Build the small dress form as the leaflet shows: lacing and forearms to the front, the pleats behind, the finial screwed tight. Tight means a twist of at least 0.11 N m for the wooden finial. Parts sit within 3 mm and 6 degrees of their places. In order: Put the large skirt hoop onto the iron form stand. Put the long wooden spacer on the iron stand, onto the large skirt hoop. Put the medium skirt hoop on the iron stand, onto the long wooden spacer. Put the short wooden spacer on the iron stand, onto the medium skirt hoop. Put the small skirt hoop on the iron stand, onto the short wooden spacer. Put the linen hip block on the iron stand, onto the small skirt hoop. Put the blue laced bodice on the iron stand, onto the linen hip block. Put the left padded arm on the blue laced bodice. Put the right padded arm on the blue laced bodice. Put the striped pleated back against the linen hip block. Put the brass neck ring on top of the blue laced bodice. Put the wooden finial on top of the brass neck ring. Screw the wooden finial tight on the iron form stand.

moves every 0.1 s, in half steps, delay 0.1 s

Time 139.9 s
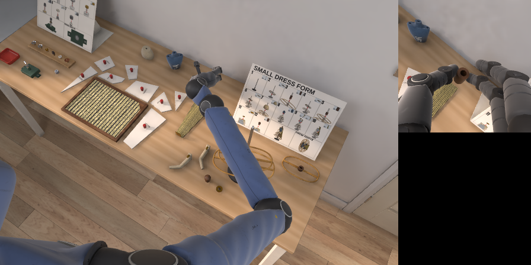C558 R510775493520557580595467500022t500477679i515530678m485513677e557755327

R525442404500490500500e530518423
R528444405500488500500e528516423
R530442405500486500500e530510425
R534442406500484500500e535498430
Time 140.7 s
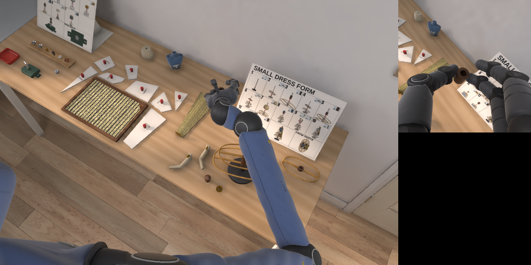C558 R523752454504555583593467518022t500477679i515530678m485513677e574755295

R546446409498478500500e586422414
R548448409498476500500
R550448410498476500500
R550448414498478500500
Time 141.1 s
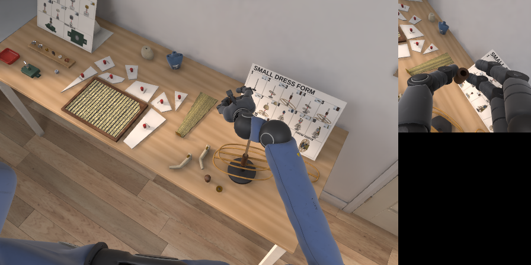C558 R532742435492556583589466531022t500477679i515530678m485513677e590741277

R545448417498480500500e540442408
R540452425498484500500e512482425
R535458432498488502500e502494436
R529468445496492501500m500513506e505486446
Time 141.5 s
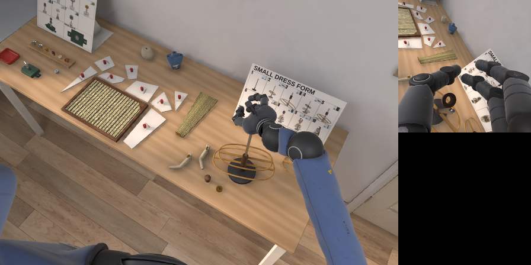C558 R541732418481556581584466543010t500483678i515530678m485501672e598729259

R498496498500500500500e497504494
R485508520
Rm500506502
hold
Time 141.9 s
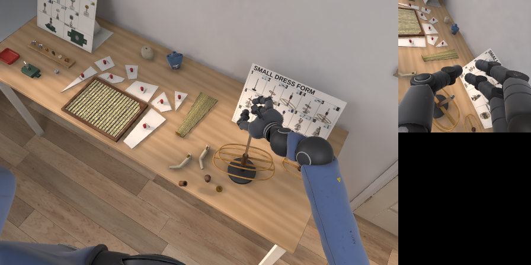C558 R543730414479556580583467545014t500485677i515530678m485512678e598729256

hold
hold
hold
hold
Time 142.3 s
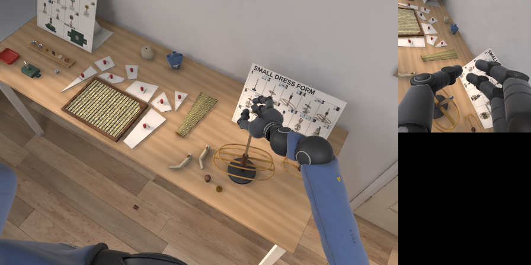C558 R543730414480556580583467544015t500485677i515530678m485514678e598729256

hold
hold
hold
hold
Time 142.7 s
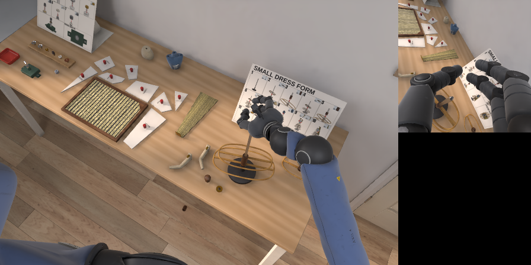C558 R543730415480556580583467545015t500485677i515530678m485514678e598729256

hold
hold
hold
hold
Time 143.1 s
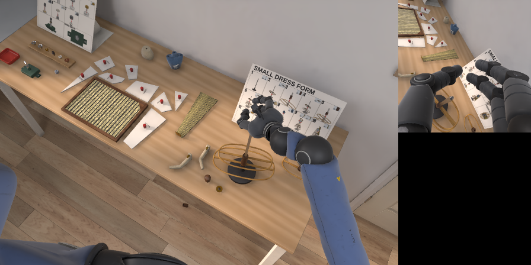C558 R543730415480556580583467545015t500485677i515530678m485514678e598729256

hold
hold
R492498497t500498500i500496500m500504500
R476508499t500487500i500497500m500512500
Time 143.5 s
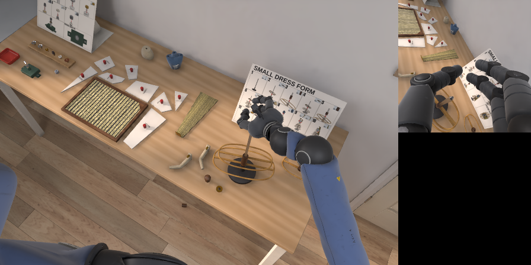C558 R543730415480556580583467545015t500485677i515530678m485514678e598729256

R456522500498498500500t500479500i500506500m500520500
R433536501496498501500t500474499i500516500m500526500
R417548499496498501500t500473499i500524500m500528500
R409554498496498503500t500472500i500527500m500528500
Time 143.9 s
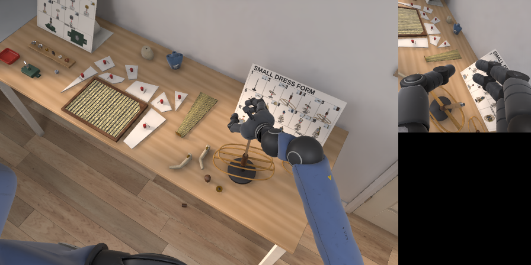C558 R535735415479557579583468546044t500466677i515533678m485532678e597732259

R406558494496498503500t500472500i500528500m500528500
R409558490495498505500t500475500i500528500m500528500
R409562488495498505500t500473499i500528499m500523499
R411562486493498507500t500478500i500523499m500524499
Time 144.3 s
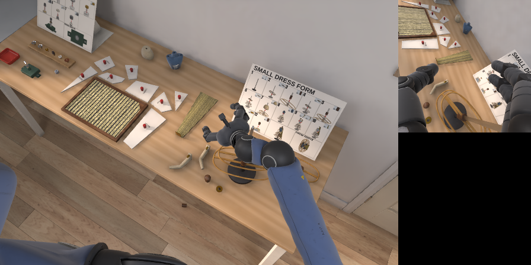C558 R517748415476559577583471547111t500433677i515566679m485566679e589743264

R411562484493498507500t500483499i500515499
R412562482493498507500t500493500
R412562480495498505500t500496500i500502500m500503500
R414560479495500505500t500499500
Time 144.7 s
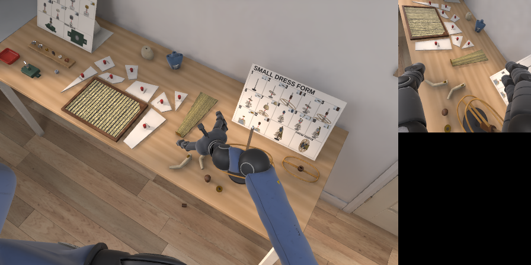C558 R496763412472562574584479550152t500409677i515590678m485590678e575759266

R412562477493500505500
R412562477493502505500
R412562477493502505500
R413562475493502505500
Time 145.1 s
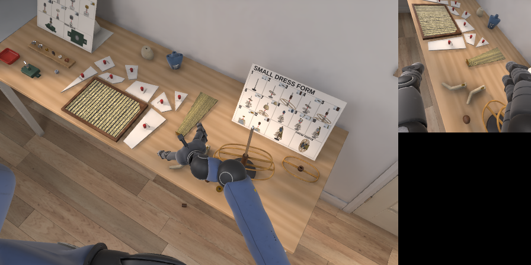C558 R481775408471564571585483550152t500409677i515590678m485591678e564768264

R413560473494502503500
R413558473494504503500
R411558472494504503500
R411558472492504503500
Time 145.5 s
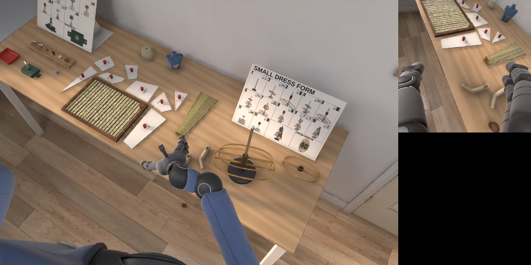C558 R463788403470566569586488549152t500408677i515590678m485591678e547780258

R411558470492504501500
R411558472492504501500
R411558470492504501500
R411556470492506503500
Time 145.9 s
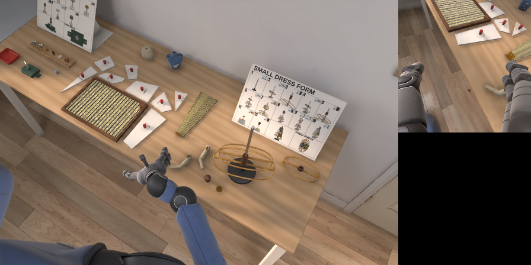C558 R445801398471570565588493548152t500408677i515590678m485591678e528789251

R415554471492506501500
R423550474492504501500e467510492
R430544477494504501500
R442538480494504501500
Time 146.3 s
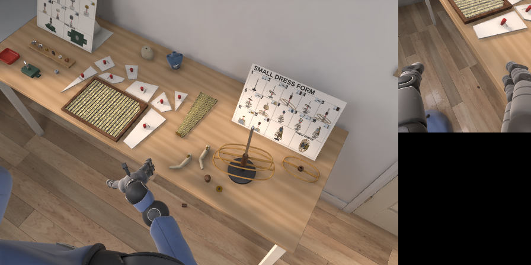C558 R426814392472574561589497545152t500408677i515590678m485591678e514793247

R450530483494502501500
R461522487
R471516490498502500500
R485508494
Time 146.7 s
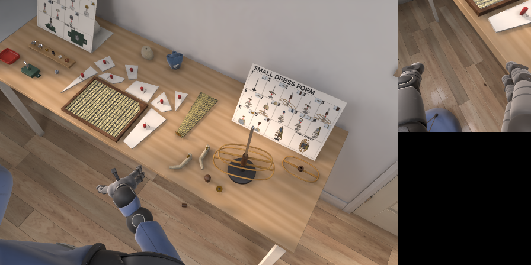C558 R417820389472576559590500544152t500408677i515590678m485591678e511794248

hold
hold
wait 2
R496500498
hold
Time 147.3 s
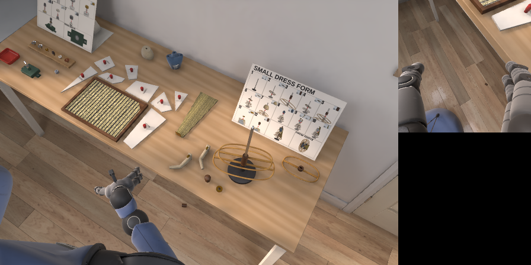C558 R415822389473576558590500543152t500408677i515590678m485591678e511794249

hold
R498498498
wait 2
R498500498
R498504498e499506496
R498510498e498514498
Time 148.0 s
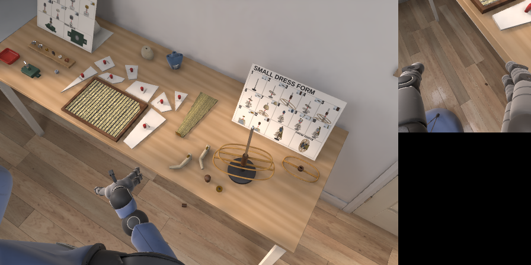C558 R415822389473576558590500543152t500408677i515590678m485591678e511794249

R496518499e498522498
R498524500e500528498
R498530498e500534498
R498536498e500540498
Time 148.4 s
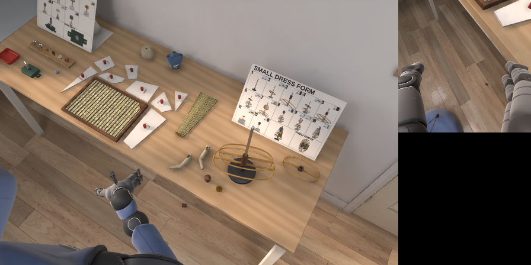C558 R415826389473576558590500543152t500408677i515590678m485591678e511798249

R496542498e499542496
R498550500e499542496
R498552498e501542494
R498548498e501542496
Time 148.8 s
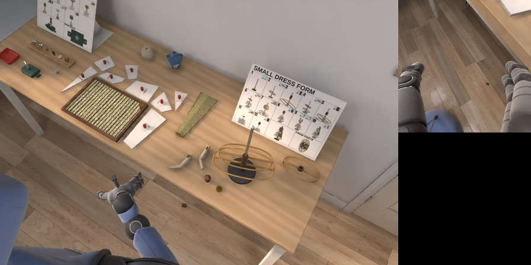C558 R415835388473576558590500543152t500408677i515590678m485591678e511806248

R498542498e500542498
R498538500e500542498
R498538500e498542498
R498538498e498542498
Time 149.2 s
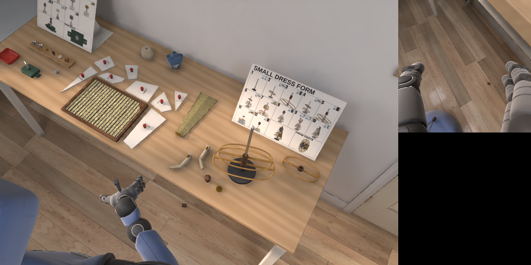C558 R415845388473576558590500543152t500408677i515590678m485591678e511815248

R498540498e500542498
R498538498e500542498
R498540500e500542498
R498540500e498542498
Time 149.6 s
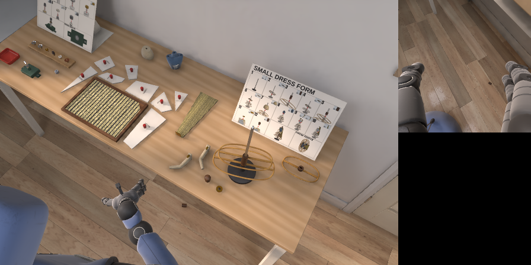C558 R415854388473576558590500543152t500408677i515590678m485591678e511824248

R498540498e500542498
R498538498e500542498
R498542498e500542498
R498542500e498542498
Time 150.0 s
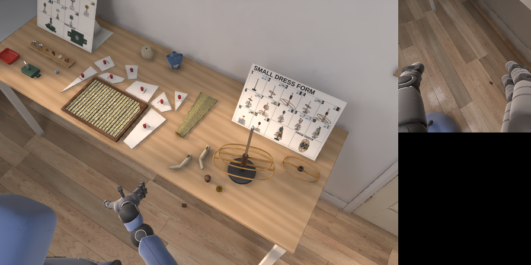C558 R415863388473576558590500543152t500408677i515590678m485591678e511835248

R498542498e498542498
R498538500e500542498
R498540498e500542498
R498538500e500542498
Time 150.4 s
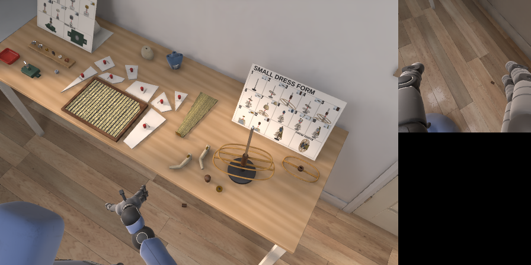C558 R415871388473576558590500543152t500408677i515590678m485591678e511841248

R498538498e498542498
R498538500e498544498
R498542498e500544498
R498542500e500544498
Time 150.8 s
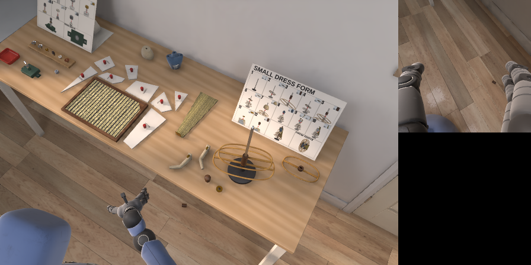C558 R415880388473576558590500543152t500408677i515590678m485591678e511850248

R500544500e500542498
R498540500e498542498
R498538498e500542498
R498540498e500544498
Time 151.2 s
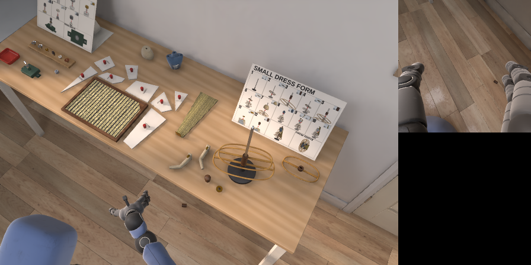C558 R415889389473576558590500543152t500408677i515590678m485591678e511859248

R500542498e500544498
R498542500e498544498
R498542500e498542498
R498542500e500542498
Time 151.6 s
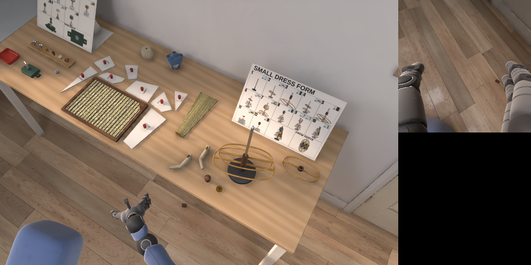C558 R415898388473576558590500543152t500408677i515590678m485591678e511868248

R500538498e500542498
R498540498e500544498
R498542498e498544498
R498542500e498544498
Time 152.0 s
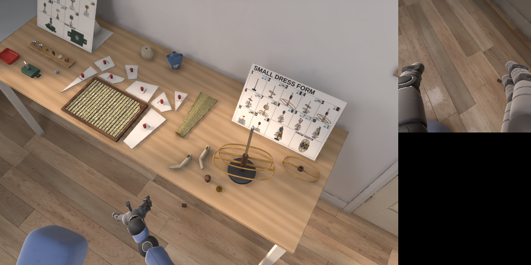C558 R415907388473576558590500543152t500408677i515590678m485591678e511877248

R500540500e500544498
R498538500e500544500
R498536500e500544500
R498530500e498544500
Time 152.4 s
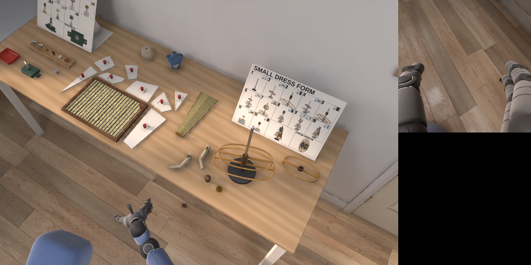C558 R415916388473576558590500543152t500408677i515590678m485591678e511886248

R500524498e500534498
R498516498e500522498
R498510500e500510498
Re498504498
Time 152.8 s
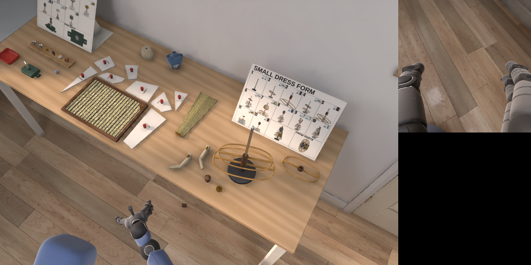C558 R415921388473576558590500543152t500408677i515590678m485591678e511893249

hold
hold
R506506503497496494500t500505500i500494500m500495500
R511514507494490487500t500512500i500487500m500488500
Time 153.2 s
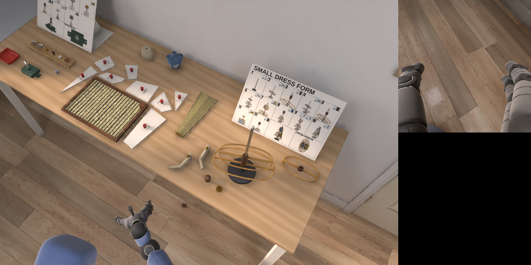C558 R415922388473576558590500543152t500408677i515590678m485591678e511894249

R516522514491486479500t500512500i500488500m500489500
R518528518489482472500t500510500i500489500m500489500
R521532521488480470500t500507500i500488500m500489500
R523532521485480472500t500506500i500488500m500489500
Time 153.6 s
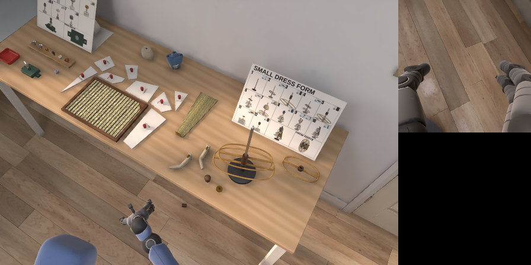C558 R419927392480584550584488553131t500422677i515575678m485576679e510895258

R525534521485480472500t500506500i500488500m500489500
R527536524485478472500t500506500i500488500m500489500
R531540528484478472500t500507500i500488500m500489500
R531542528481478473500t500508500i500488500m500489500
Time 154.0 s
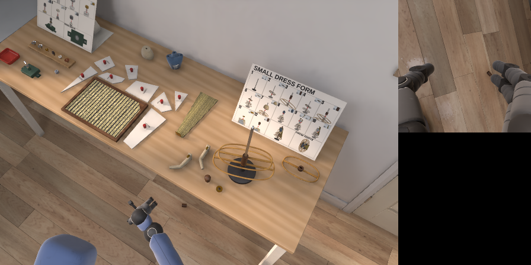C558 R424934395489591541573480565112t500429677i515562678m485565678e504896263

R533544528481476475500t500509500i500488500m500489500
R536548531481476477500t500509500i500488500m500489500
R538552531480474481500t500509500i500488500m500489500
R542554534480474483500t500509500i500488500m500488500
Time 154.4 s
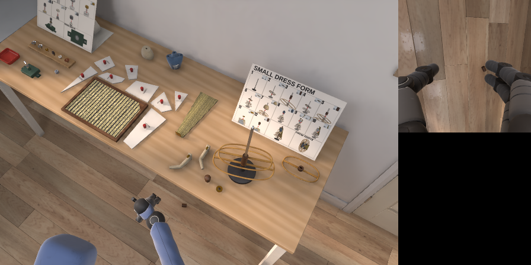C558 R432944401499596527557478579089t500439677i515548678m485552678e492898271

R545556538480472485500t500509500i500489500m500488500
R551560543481470488500t500509500i500495500m500488500
R553564543483468492500t500511500i500496500m500494500
R557568546483468494500t500512500m500496500
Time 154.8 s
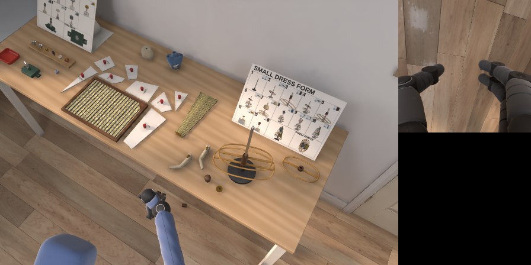C558 R441957409505599513537486592065t500449677i515536678m485538679e483898280

R560570548484466496500t500512500
R560572548488466498500t500503499i500496499m500495499e518482579
R560570548490464501500t500510497i500490498m500490498
R560570548492464503500t500503500i500499500m500500499
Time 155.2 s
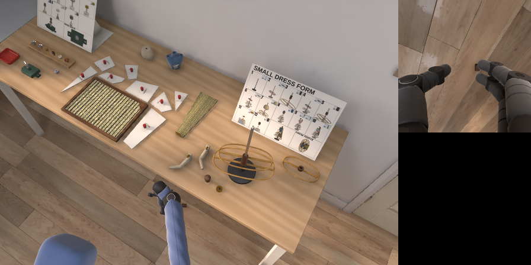C558 R454972418505600503513496599049t500462677i515534678m485534678e483895295

R559570546495464505500t500503500i500502500m500503500
R555568543497466506500t500499501i500505501m500505501
R545562538499468506500
R536552531499472504500
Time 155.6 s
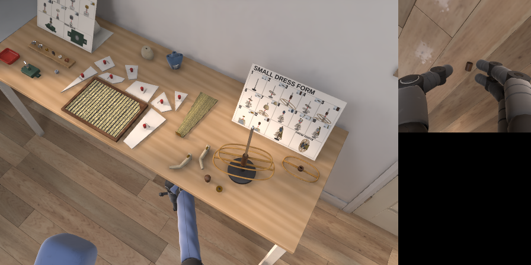C558 R466988428503600499487502599045t500465676i515532678m485533678e493889311

R526542519501478504500
R517534512504484502500
R505520505
R502504500
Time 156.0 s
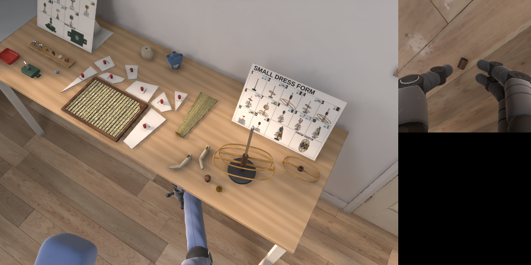C558 R472999433500600499470501595046t500465676i515533678m485534678e499884321

hold
hold
R501512496
R501526494500498502500
